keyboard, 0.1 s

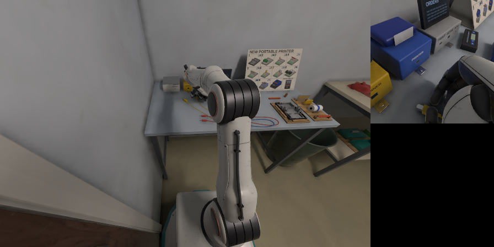R 85 550 784, -27 90 33, 91 14 38, 0, tips 25 54 154, 26 82 156, 9 62 105, -14 57 94, -30 55 85. Base. Camera 562, 0 73 68, 100 0 0

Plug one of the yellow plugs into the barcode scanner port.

> a2 s1
